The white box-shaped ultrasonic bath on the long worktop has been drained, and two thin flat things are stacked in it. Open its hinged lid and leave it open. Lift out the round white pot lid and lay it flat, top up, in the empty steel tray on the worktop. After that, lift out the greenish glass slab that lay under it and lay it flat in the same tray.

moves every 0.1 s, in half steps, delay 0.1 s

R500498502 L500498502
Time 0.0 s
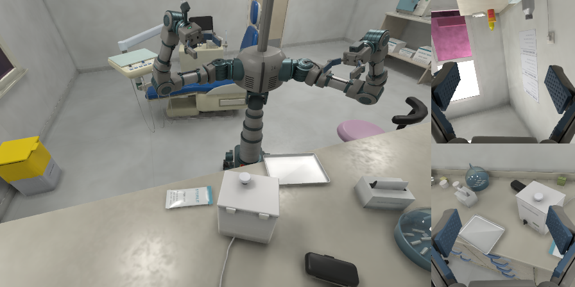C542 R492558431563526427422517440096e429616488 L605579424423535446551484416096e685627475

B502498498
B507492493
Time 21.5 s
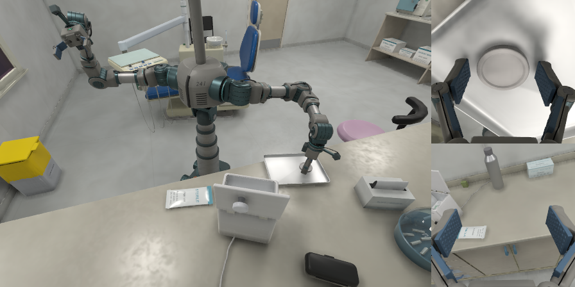C542 R371558431525526407404517479096e338616509 L605688409500600500443500418076e606632490

L500434500496500499500
L491418493479504495500e492496526
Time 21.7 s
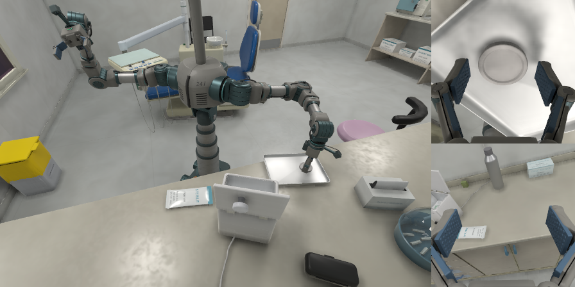C542 R371558431525526407404517479096e338616509 L605684409500600499443500418076e606631490

L484416486464508491500e483514537
L486436488468508491500e485516533
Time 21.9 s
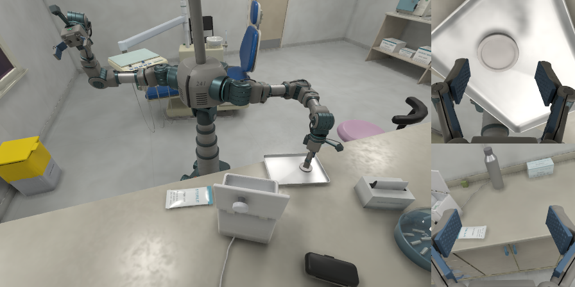C542 R371558431525526407404517479096e338616509 L604675408502599490441493419076e606630492

L489462492481506495500e490524516
L490476489488504498500e486584488
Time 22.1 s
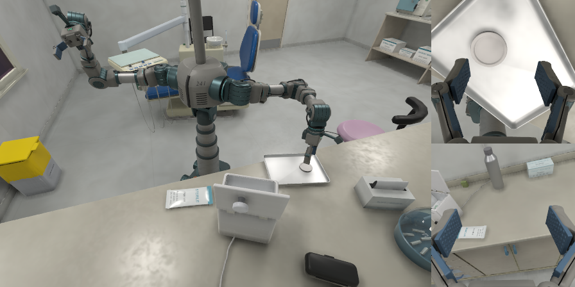C542 R371558431525526407404517479096e338616509 L602669407505598480439487422076e604632496

L490478489488504498500e472646452
L491478491488504498500e466640438
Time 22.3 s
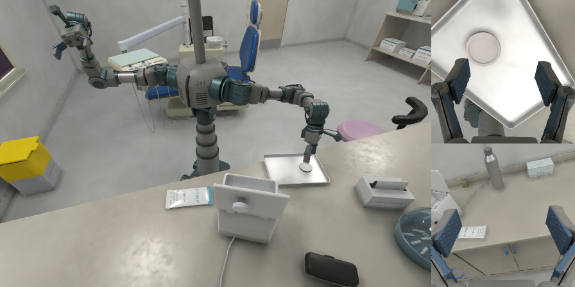C542 R371558431525526407404517479096e338616509 L601667406506597475438484424076e602639496

L491478491490504498500e471596444
L493478493490502498500e480558459
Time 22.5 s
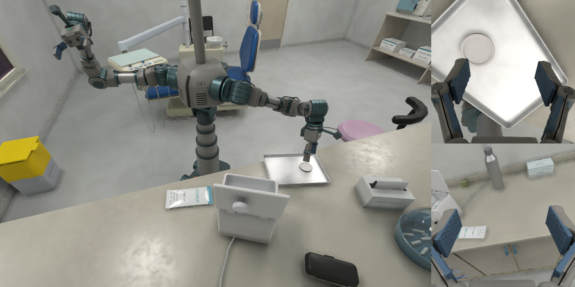C542 R371558431525526407404517479096e338616509 L601665405506595470437481425076e599655489

L493476493490502498500e490530475
L477462483484506498500e504498489
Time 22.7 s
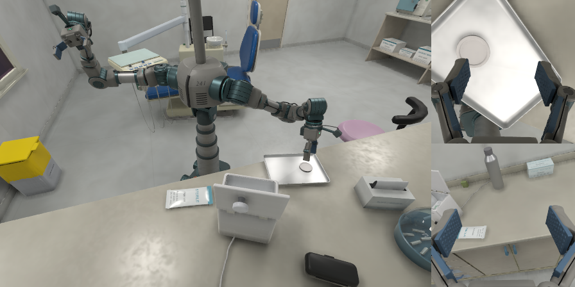C542 R371558431525526407404517479096e338616509 L600662404507594466436478426076e596662485

L456438464476512502500e522464499
L440428452475514506500e534438497
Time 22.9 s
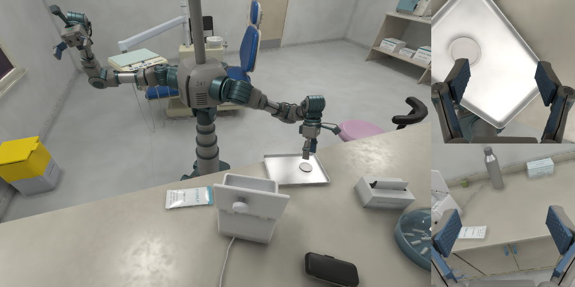C542 R371558431525526407404517479096e338616509 L597658401506591459434473430076e596663483

L429432446479514509500e535444476
L425438443483516511500e528466447
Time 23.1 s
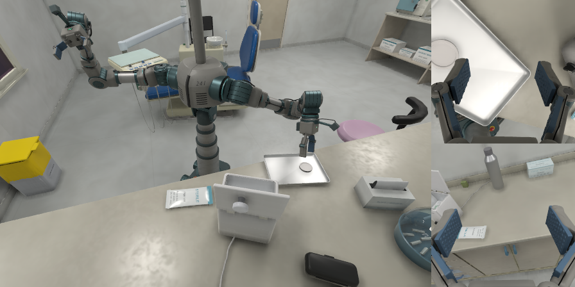C542 R371558431525526407404517479096e338616509 L590650396501587452431466436076e600656483

L424440441484516513500e522476430
L424444439488516512500e521474422
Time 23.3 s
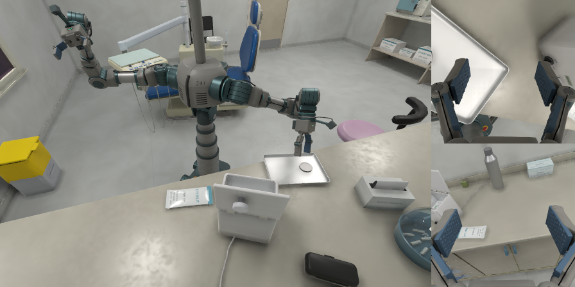C542 R371558431525526407404517479096e338616509 L581644389495585447428460443076e603652477

L424448439489518510500e515466415
L422452439495518507500e515456413
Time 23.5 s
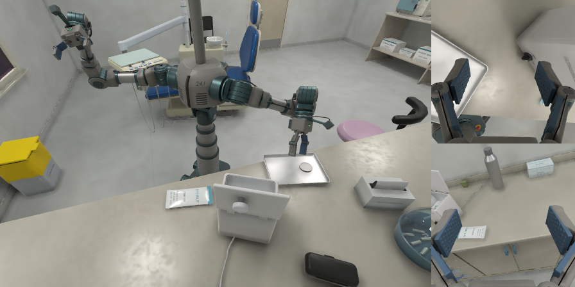C542 R371558431525526407404517479096e338616509 L573638382489582444427455449076e606648469

L420458439501518504506e510442405
L420466439506518499500e503434400
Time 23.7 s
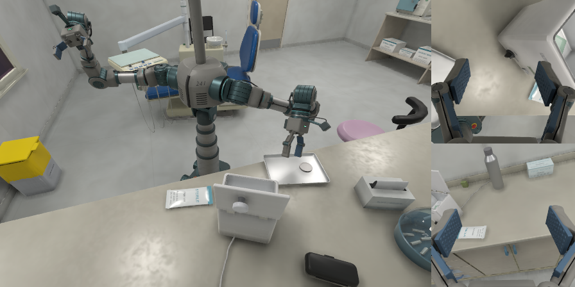C542 R371558431525526407404517479096e338616509 L564634376483581444425453454077e607644459

L418472438512520496507e494430394
L416480438519520491500
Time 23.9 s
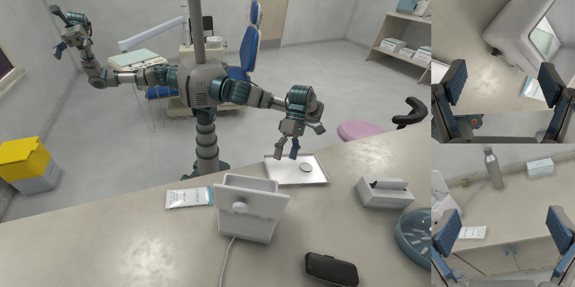C542 R371558431525526407404517479096e338616509 L555631369480583448421455458084e608636448

L418488438524520486504
L416496438530520483500
